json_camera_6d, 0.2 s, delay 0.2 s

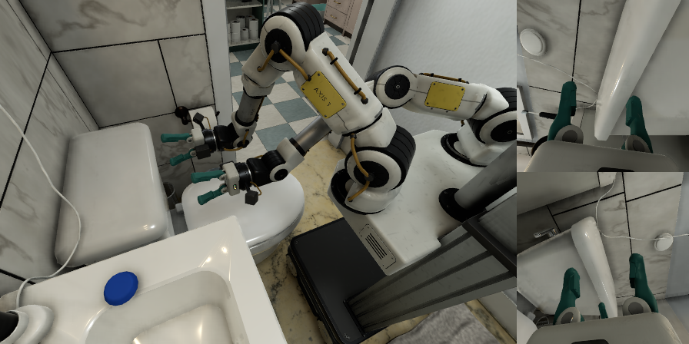R -135 40 539, -92 29 -27, 3 -64 -77, 72. L -234 -58 617, -93 27 -26, -3 65 76, 72. Camera 783, 3 -64 -77
{"right": {"position": [-0.135, 0.040, 0.539], "rotation": [0.394, 0.710, -0.583, 0.027, -0.643, -0.765], "gripper": 0.072}, "left": {"position": [-0.234, -0.058, 0.617], "rotation": [-0.374, -0.716, 0.590, -0.031, 0.646, 0.763], "gripper": 0.072}}

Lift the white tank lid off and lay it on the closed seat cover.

{"right": {"position": [-0.136, 0.061, 0.564], "rotation": [0.394, 0.711, -0.582, 0.027, -0.642, -0.766], "gripper": 0.072}, "left": {"position": [-0.234, -0.037, 0.642], "rotation": [-0.374, -0.716, 0.590, -0.031, 0.645, 0.763], "gripper": 0.072}}
